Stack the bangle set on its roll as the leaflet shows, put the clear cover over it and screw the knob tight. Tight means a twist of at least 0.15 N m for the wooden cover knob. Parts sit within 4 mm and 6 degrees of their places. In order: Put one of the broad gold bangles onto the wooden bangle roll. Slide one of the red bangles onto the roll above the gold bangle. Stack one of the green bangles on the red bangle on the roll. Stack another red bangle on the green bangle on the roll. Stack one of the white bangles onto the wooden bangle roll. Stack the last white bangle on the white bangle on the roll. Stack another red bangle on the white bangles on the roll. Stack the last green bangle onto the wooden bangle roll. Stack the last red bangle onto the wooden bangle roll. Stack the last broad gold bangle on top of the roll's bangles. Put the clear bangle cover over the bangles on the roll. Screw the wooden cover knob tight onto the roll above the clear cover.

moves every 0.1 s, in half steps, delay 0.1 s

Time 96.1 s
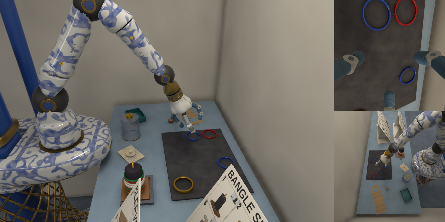C529 R523635461541591510584468456077t500453647i541523647m460523647e444518443

R562522562496504530500
R555526559493504536500
R553532555493502536500
R548542549491502533500
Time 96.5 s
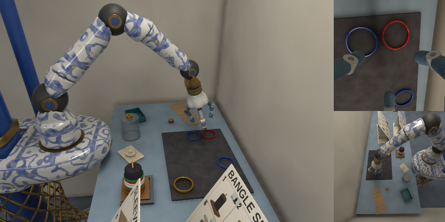C529 R536640477518598506587487453077t500453647i541524647m460523647e462537454

R542550543490502528500
R527552528494502517500
R514544513499500507500
R505524504
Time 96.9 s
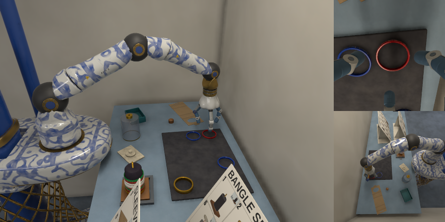C529 R543650484501600500588499453077t500453647i541524647m460524647e471556459

hold
hold
hold
R506520494t500501500i499500500m500499500
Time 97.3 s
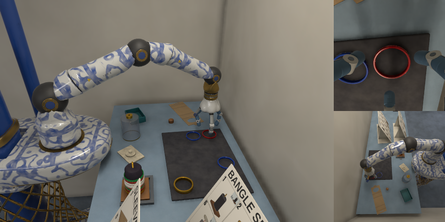C529 R543653484500600500588500453077t500453647i541524647m460524647e473559459

R509538491t500503499i496498499m504497499
R507542492t500501500i499499500m501499500
R504528498
R500514500
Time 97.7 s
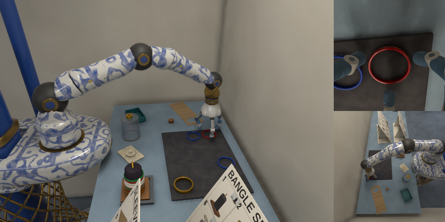C529 R545659483500600501588500453073t500455646i539522646m462522646e474563459

hold
hold
Rt500503500i497499500m503499500
Rt500505500i495498500m504498500
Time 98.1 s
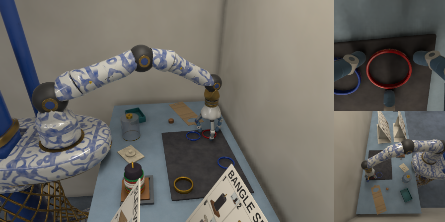C529 R545661483500600500588500453073t500455647i539523647m461522647e475564459

R500500500t500505500i495497500m504498500
Rt500505500i496497500m504497500
Rt500505500i495497500m504497500
Rt500501500i499499500m501500500
Rt500503499i496497499m504498499
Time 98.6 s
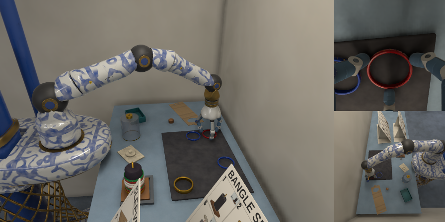C529 R545661483500600501588500453063t500460647i534520647m465520647e475564459

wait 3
R500488500
R499474498
R495448496502500492500
R490428490505500484500
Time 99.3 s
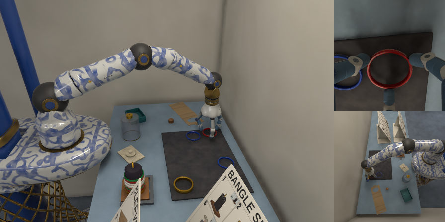C529 R545657483501600501588499453063t500460647i534520647m465520647e474562459

R480422481509498475500
R470430471509498467500
R460440460510498465500
R451448452509498463500
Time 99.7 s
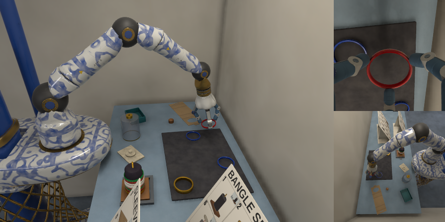C529 R541642478522597507587484453063t500460647i534520647m465520647e464540455

R439460440507496467500
R431470433502496474500
R426476424497496486500
R424482421492496498500
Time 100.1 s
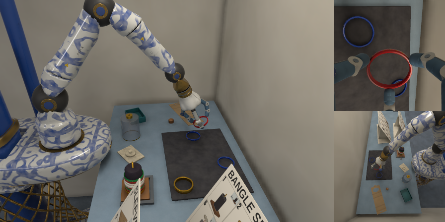C529 R527633463544589511582466455063t500460647i534520647m465520647e445519443

R422484417488496502500
R421486416489496504500
R421486416489496506500
R420484414488496507500
